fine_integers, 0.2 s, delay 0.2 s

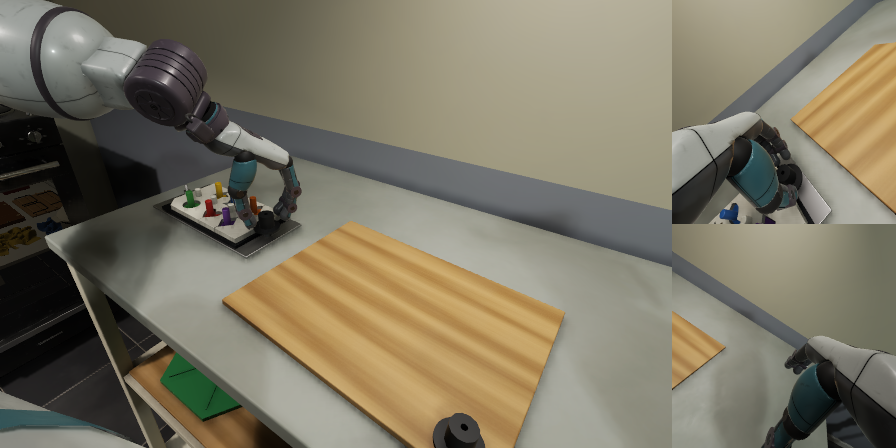R 383 -623 231, 1 0 -100, 94 -34 0, 119, tips 21 -14 152, 30 130 154, 6 130 155. L 669 -9 53, 0 0 -100, -82 58 0, 41, tips 22 -27 153, 34 -89 154, 9 -89 154. Camera 175 -281 362, 83 24 -51, 29 -96 3
38300,-62267,23145,-25743,-18001,-118,11900,2133,-1362,15190,2992,12964,15359,579,13029,15450,66945,-937,5333,-14434,27878,40,4126,2171,-2701,15313,3358,-8859,15423,880,-8875,15398

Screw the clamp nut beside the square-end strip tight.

38315,-62269,23139,-25744,-18000,-116,11900,2125,-1353,15192,2996,12954,15362,572,13023,15453,66765,-826,4985,-14443,27879,51,3018,2174,-3151,15314,3357,-8201,15423,878,-8216,15397
